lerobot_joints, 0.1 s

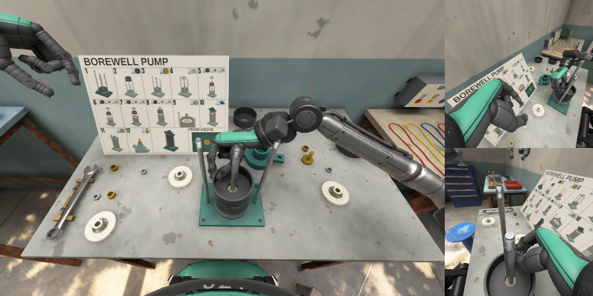R joints 48 47 -52 125 86 -62 16, 331 13 122, -42 33 -84, 57 82 3, 0, tips 15 42 123, 23 52 125, 6 52 124, -10 43 56, -22 41 51. L joints 49 81 -19 103 126 -84 1, 404 289 310, -32 -44 -84, -82 57 1, 17, tips 15 -25 124, 15 -70 126, 6 -44 74, -10 -40 66, -21 -39 60. Torso joints 265. Base. Head 0 45. Camera 125 1 473, 63 0 -78, 0 -100 0
{"right_j1.pos": 48.2, "right_j2.pos": 46.8, "right_j3.pos": -52.2, "right_j4.pos": 124.9, "right_j5.pos": 86.1, "right_j6.pos": -61.9, "right_j7.pos": 16.5, "right_grip.pos": 0, "right_thumb_x.pos": 14.8, "right_thumb_y.pos": 41.5, "right_thumb_z.pos": 122.8, "right_index_x.pos": 23.4, "right_index_y.pos": 51.6, "right_index_z.pos": 124.8, "right_middle_x.pos": 5.7, "right_middle_y.pos": 52.1, "right_middle_z.pos": 124.4, "right_ring_x.pos": -10.1, "right_ring_y.pos": 43.0, "right_ring_z.pos": 56.0, "right_little_x.pos": -21.8, "right_little_y.pos": 41.4, "right_little_z.pos": 51.1, "left_j1.pos": 49.3, "left_j2.pos": 81.2, "left_j3.pos": -18.8, "left_j4.pos": 103.5, "left_j5.pos": 126.0, "left_j6.pos": -84.0, "left_j7.pos": 1.3, "left_grip.pos": 17, "left_thumb_x.pos": 15.2, "left_thumb_y.pos": -25.1, "left_thumb_z.pos": 124.2, "left_index_x.pos": 15.2, "left_index_y.pos": -69.6, "left_index_z.pos": 125.7, "left_middle_x.pos": 6.3, "left_middle_y.pos": -43.6, "left_middle_z.pos": 74.1, "left_ring_x.pos": -9.7, "left_ring_y.pos": -40.1, "left_ring_z.pos": 65.9, "left_little_x.pos": -20.9, "left_little_y.pos": -39.0, "left_little_z.pos": 59.8, "t1.pos": 264.7, "forward.pos": 0.0, "left.pos": 0.0, "turn_left.pos": 0.0, "pan.pos": 0.1, "tilt.pos": 45.0}

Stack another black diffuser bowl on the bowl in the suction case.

{"right_j1.pos": 47.1, "right_j2.pos": 47.5, "right_j3.pos": -51.7, "right_j4.pos": 125.1, "right_j5.pos": 86.6, "right_j6.pos": -60.5, "right_j7.pos": 15.1, "right_grip.pos": 0, "right_thumb_x.pos": 23.1, "right_thumb_y.pos": 88.5, "right_thumb_z.pos": 86.8, "right_index_x.pos": 16.5, "right_index_y.pos": 24.6, "right_index_z.pos": 108.7, "right_middle_x.pos": 4.0, "right_middle_y.pos": 27.1, "right_middle_z.pos": 106.4, "right_ring_x.pos": -10.2, "right_ring_y.pos": 43.3, "right_ring_z.pos": 55.8, "right_little_x.pos": -21.4, "right_little_y.pos": 41.4, "right_little_z.pos": 51.0, "left_j1.pos": 49.2, "left_j2.pos": 81.2, "left_j3.pos": -18.8, "left_j4.pos": 103.4, "left_j5.pos": 126.0, "left_j6.pos": -84.0, "left_j7.pos": 1.3, "left_grip.pos": 17, "left_thumb_x.pos": 15.3, "left_thumb_y.pos": -24.8, "left_thumb_z.pos": 124.3, "left_index_x.pos": 15.1, "left_index_y.pos": -69.7, "left_index_z.pos": 125.7, "left_middle_x.pos": 6.3, "left_middle_y.pos": -43.9, "left_middle_z.pos": 73.6, "left_ring_x.pos": -9.7, "left_ring_y.pos": -40.1, "left_ring_z.pos": 65.9, "left_little_x.pos": -21.1, "left_little_y.pos": -39.0, "left_little_z.pos": 59.4, "t1.pos": 264.7, "forward.pos": -0.2, "left.pos": 0.0, "turn_left.pos": 0.0, "pan.pos": 0.0, "tilt.pos": 44.9}
